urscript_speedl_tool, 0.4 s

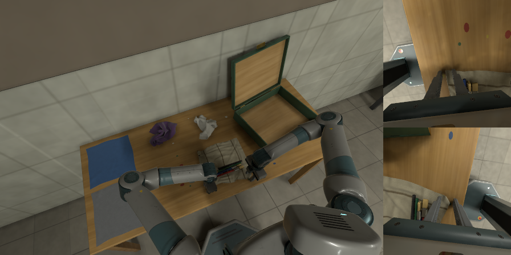R 294 1153 397, 0 100 0, 36 0 -93, 38. L 43 1153 331, 0 100 -1, -36 1 93, 31. Base. Camera 1168, -3 84 54, 100 4 0

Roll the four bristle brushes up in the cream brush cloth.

speedl(in_tool([0.001, 0.001, 0.002, 0.00, 0.00, 0.00]), a=5) # right
rq_move(180) # right
speedl(in_tool([0.002, 0.000, 0.001, 0.00, 0.00, 0.00]), a=5) # left
rq_move(193) # left
set_base([0.000, 0.000, 0.000])
